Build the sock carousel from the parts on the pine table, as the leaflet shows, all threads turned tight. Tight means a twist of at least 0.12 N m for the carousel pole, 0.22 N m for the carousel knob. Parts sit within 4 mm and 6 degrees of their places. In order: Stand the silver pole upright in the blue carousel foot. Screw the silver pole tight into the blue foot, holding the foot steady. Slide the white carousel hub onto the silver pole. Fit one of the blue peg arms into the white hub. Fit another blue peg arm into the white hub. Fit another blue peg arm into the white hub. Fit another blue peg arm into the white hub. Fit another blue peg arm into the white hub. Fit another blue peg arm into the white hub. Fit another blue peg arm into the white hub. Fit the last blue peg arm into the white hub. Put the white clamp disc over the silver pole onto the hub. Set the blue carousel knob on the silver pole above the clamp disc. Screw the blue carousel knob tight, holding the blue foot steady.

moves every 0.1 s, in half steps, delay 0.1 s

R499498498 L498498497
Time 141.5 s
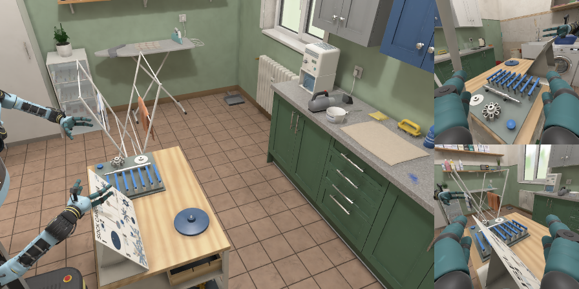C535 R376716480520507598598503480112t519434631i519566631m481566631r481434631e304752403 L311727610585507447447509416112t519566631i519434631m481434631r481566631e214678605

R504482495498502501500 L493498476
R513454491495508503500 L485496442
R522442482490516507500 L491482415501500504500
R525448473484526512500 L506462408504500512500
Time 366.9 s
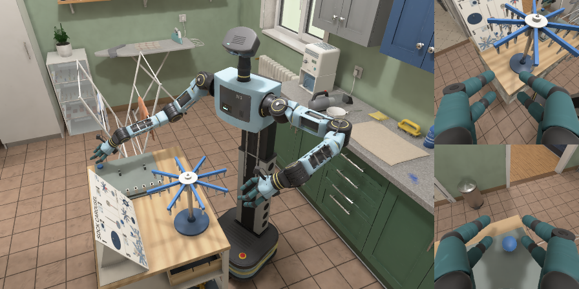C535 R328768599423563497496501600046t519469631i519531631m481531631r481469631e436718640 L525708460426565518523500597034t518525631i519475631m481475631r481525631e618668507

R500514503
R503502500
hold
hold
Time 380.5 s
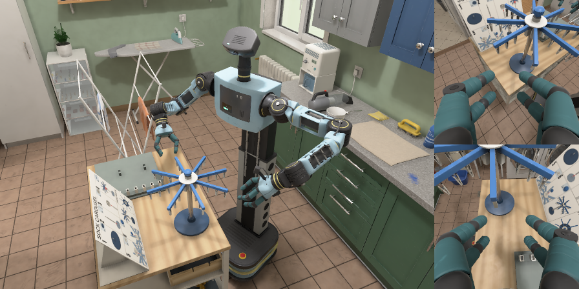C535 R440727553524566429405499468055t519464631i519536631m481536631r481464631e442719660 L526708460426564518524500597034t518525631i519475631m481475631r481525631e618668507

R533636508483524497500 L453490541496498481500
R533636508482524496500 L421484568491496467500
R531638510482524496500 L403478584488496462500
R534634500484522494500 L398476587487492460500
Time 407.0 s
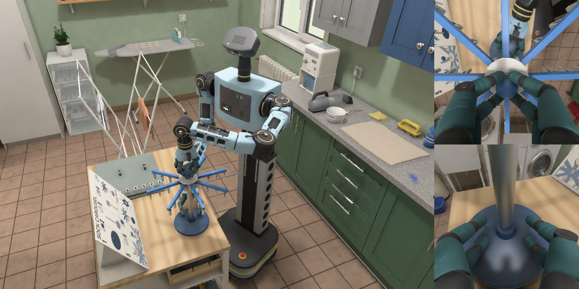C535 R468779505506549413400500493055t519464631i519536631m481536631r481464631e483738626 L468713500501600499596500528004t519510630i519490630m481489630r481512631e542673494

L500498500500648500500
L500498500502648499500e500492500
L500498500502648499500
L500498500502648499500
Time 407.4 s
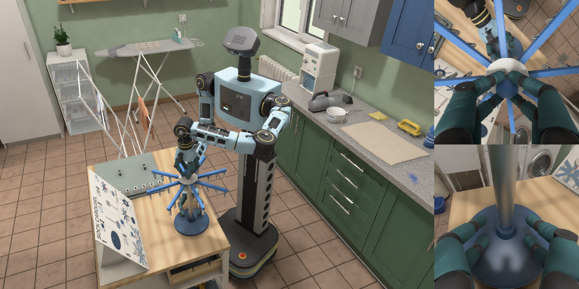C535 R468779505506549413400500493055t519464631i519536631m481536631r481464631e483738626 L468713500500600499583500444004t519510630i519490630m481489630r481511631e543673494

L500498500500648500500
L500498500500648500500e502490499
L500498500500648500500
L499498498500648500500
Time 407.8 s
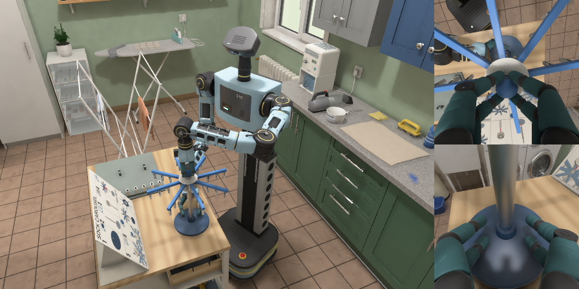C535 R468779505506549413400500493055t519464631i519536631m481536631r481464631e483738626 L468713500500600500511500401004t519510630i519490630m481489630r481511630e543672494

L500498500500648500500
L500498500500648500500
L500498500500648500500
Rr500500499 L500498500500642500500t499492497i501515493m501515493r501483492e497492500
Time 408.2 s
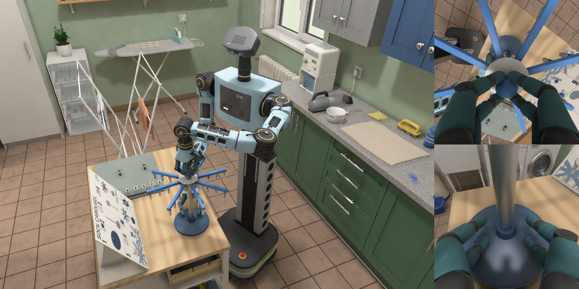C535 R468779505506549413400500493055t519464631i519536631m481536631r481464631e483738626 L468713500500600500431500428004t519510630i519490630m481489630r481511630e543671494

Rr500500499 L500498500500604500500t500497499i500505498m500505498r500494498
Rr500501500 L500498500500562500500t500501500i500499500m500499500r500501500
Rm500499501r500500501 Lt500503500i500497500m500497500r500503500
Lt500505500i500496500m500496500r500505500
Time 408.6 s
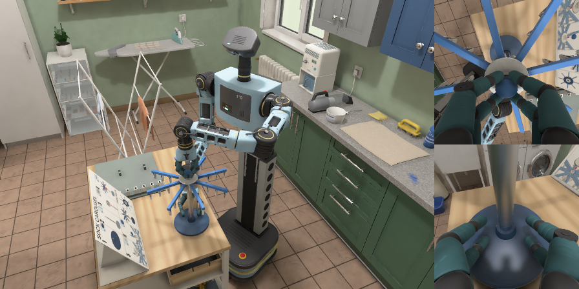C535 R467779505506549413400500493055t519464631i519536631m481536631r481464630e483738626 L468713500500600500401500487006t520510630i519488631m481487631r481512631e543670494

Lt499509501i500493500m500493500r500507500
Rr500501500 Lt499508501i500492500m500492500r500507500
Lt499505501i500495500r500504500
Rr500501500 L500500500500494500500i500498500m500498500
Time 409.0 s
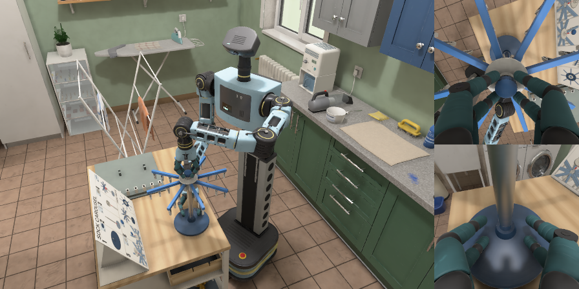C535 R467779505506549413400500493055t519464631i519536631m481536632r481463631e483738626 L468713500500600500400500490021t519519631i519481631m481481631r481519631e543670494

L500500500500458500500
L501500502498418501500m500501500
L501500502497388500500
Rm500500499 L501500502500376500500
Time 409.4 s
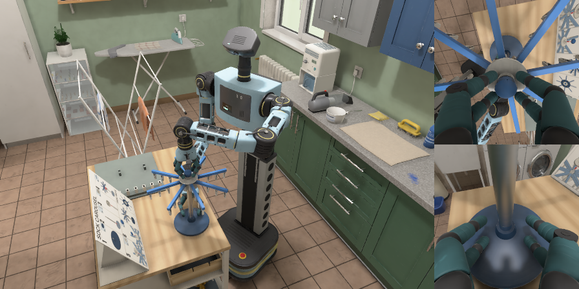C535 R467779505506549413400500493055t519464631i519536631m481536632r481464631e484738626 L468713500500600500404500470025t518521631i519479631m481479631r481521631e543671494

L498498501500374500500e494498502
L498500501500372500500
L500500500500372500500
L501500502500372500500
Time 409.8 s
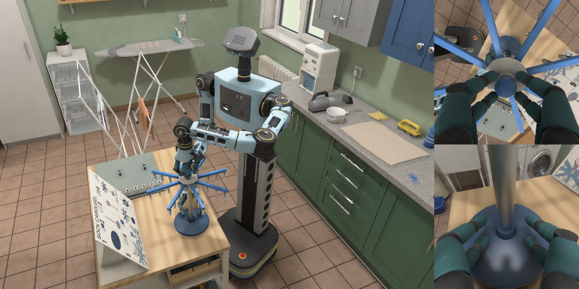C535 R468779505507549413400500493055t519464631i519536631m481536631r481464631e483738626 L468713500500600499449500414025t518521631i519479631m481479631r481521631e543671494

L501498502500374500500
Rm500499501 L501500502500374500500e500498500
Rr500501501 L501500502498374501500
L500500500498380501500
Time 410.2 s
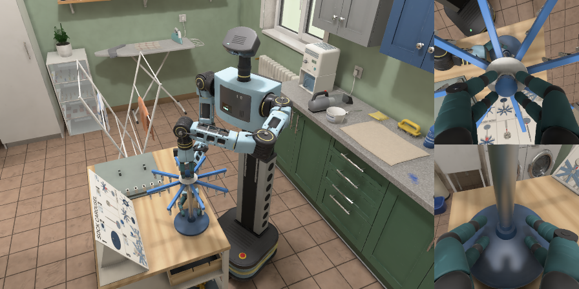C535 R468779505507549413400500493055t519464631i519536631m481536631r481464631e483738626 L468713500500600500522500402025t518521631i519479631m481479631r481521631e543672494

L500500500500414500500
L500500500500454500500
hold
Rm500499500
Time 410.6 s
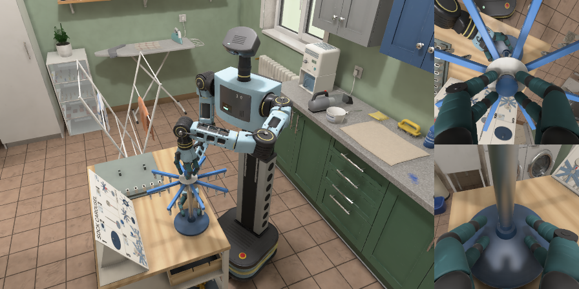C535 R468779505507549413400500493055t519464631i519536631m481536631r481464631e483738626 L468713500500600499570499429025t518521631i519479631m481479631r481521631e543672494

hold
L501500502500492500500
L501500502500452500500
Rr500501500 L501500502500406500500
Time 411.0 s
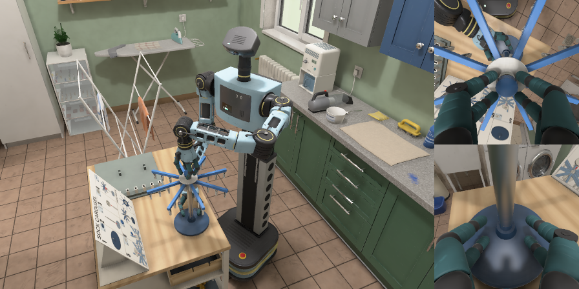C535 R468779505507549413400500493055t519464631i519536631m481536631r481464631e483738626 L468713500500600499573499432025t518521631i519479631m481479631r481521631e543672494

L500498500500372500500e498502501
L500498500500358500500
L500500500498354501500
L501500502498354501500
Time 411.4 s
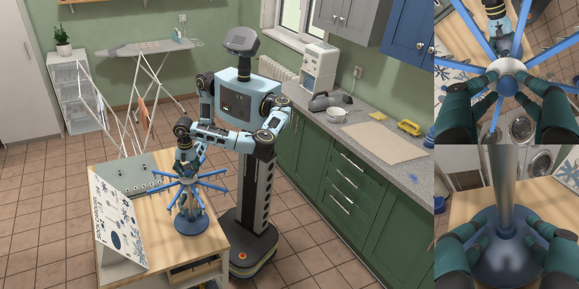C535 R468779505507549413400500493055t519464631i519536631m481536631r481464631e483738626 L468713500501600500600499497025t518521631i519479631m481479631r481521631e542672494

L501500502498354501500e504502499
L501500502500354503500
L500500500498354501500
Rm500499500r500501500 L500500500498354501500
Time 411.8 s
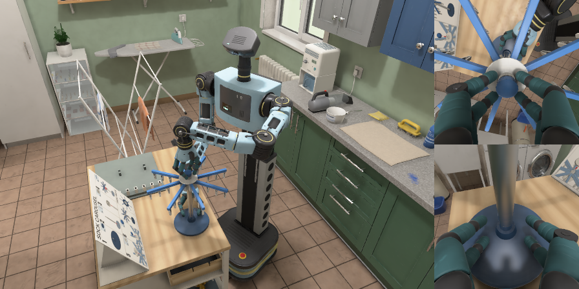C535 R468779505507549413400500493055t519464631i519536631m481536631r481464631e483738626 L468713500500600499567500574025t518521631i519479631m481479631r481521631e542673494

L500500500500354500500e498502501
Rm500499499 L501500502500354500500
L503500500498352501500
Rr500501500 L503500500498352501500t500495500i500504500m500504500r500495500
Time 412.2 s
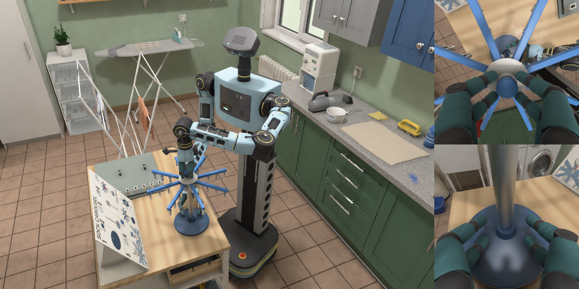C535 R468779505507549413400500493055t519464631i519536631m481536631r481464631e483738626 L468713500501600500487500599025t518521631i519479631m481479631r481521631e542674494

L501500502498354501500
L501498502498362501500t500495500i500504500m500504500r500495500e498504501
Rm500499500 L500500503500402500500t500495500i500504500m500504500r500495500
L501500502500448500500t500495500i500504500m500504500r500495500
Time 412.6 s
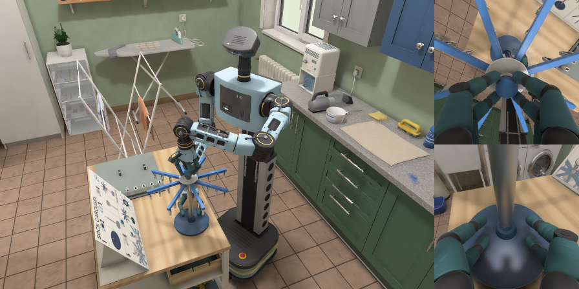C535 R468779505507549413400501492055t519464631i519536631m481536630r481464631e483738626 L468713500500600499417501556016t518515631i519483631m481483631r481516631e542676494

Lt500495500i500504500m500504500r500498500
Rm500498501 Lt500500499i500504500m500499500r500501500
Lt500496498i500504498m500505498r500495498
Lt500490496i500512495m500513495r500486494
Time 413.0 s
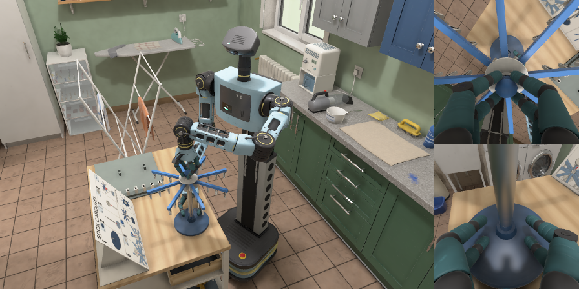C535 R468779505507549413400501493055t519464631i519536631m481536631r481464631e483737626 L468713500500600500410501544011t518513631i519486631m481485631r481514631e542675494

Lt500488495i500514493m500516493r500483492
L500498500500524500500i500513494r500484493
Rr500501500 L500498500500568500500i500513494
L500498500500608500500i500514494m500515494
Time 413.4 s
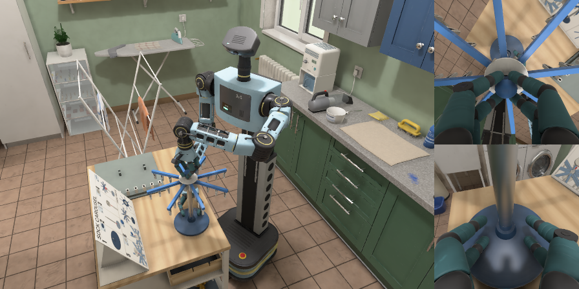C535 R467779505506549413400500493055t519464631i519536631m481536631r481464631e483738626 L468713500501600500414501550005t519510630i519488630m481488630r481511630e542676494

Rm500499500 L501498502500630500500t500490496i500515493m500516493r500483492
L500498500500636500500t500489495i500517492m500518492r500481491
L500498500500636500500t499488495i500519491m500519491r500479490e503488498
L500498500502638499500
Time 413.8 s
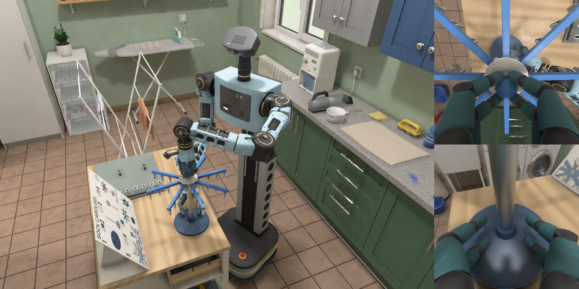C535 R468779505506549413400500493055t519464631i519536631m481536631r481464631e483738626 L468713500501600499470501595004t519509630i519489630m481489630r481511630e542675494

L500498500502638499500
L500498500502638499500
L500498500500636500500
L500498500500638500500e502492499
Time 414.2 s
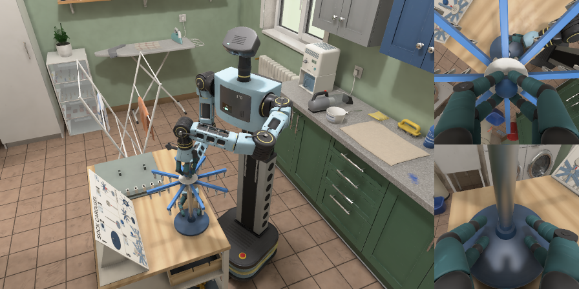C535 R468779505506549413400500493055t519464631i519536631m481536631r481464631e483738626 L468713500501600499549500587004t519509630i519489630m481489630r481511630e542674494

L500498500500638500500
Rr500501501 L500498500502638499500
L500498500502638499500
L500498500502632499500
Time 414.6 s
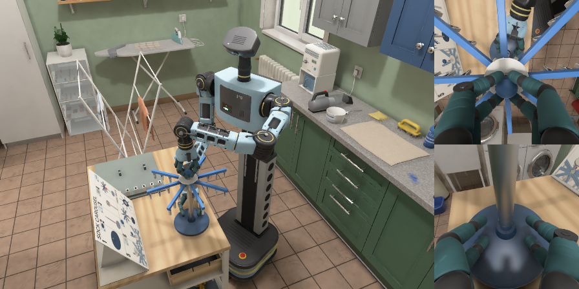C535 R468779505506549413400500493055t519464631i519536631m481536631r481464631e483738626 L468713500500600499597500524004t519509630i519489630m481489630r481511630e543673494

L500498500500622500500e502490499
L500498500500614500500
L500498500500608500500
L500498500500608500500
